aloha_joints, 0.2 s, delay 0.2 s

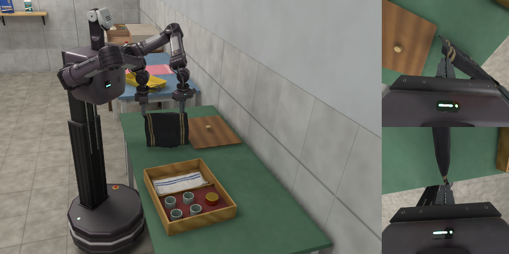R joints 120 5 -103 120 -65 21 -13, 301 45 244, 0 0 -100, 63 -78 0, 2. L joints 127 36 -127 109 -68 23 -48, 467 184 250, 0 0 -100, -43 -90 0, 2. Torso joints 780. Base. Camera 1232 -1249 1027, -39 79 -48, 89 46 5
[2.211, 0.634, -2.220, 1.898, -1.188, 0.400, -0.840, 0.02, 2.097, 0.079, -1.804, 2.087, -1.140, 0.363, -0.226, 0.02, 0.780, 0.000, 0.000, 0.000]

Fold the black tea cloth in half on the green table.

[2.054, 0.367, -2.204, 1.613, -1.104, 0.425, -0.809, 0.00, 2.064, 0.266, -1.992, 2.094, -1.091, 0.274, -0.458, 0.00, 0.779, 0.000, 0.000, 0.001]
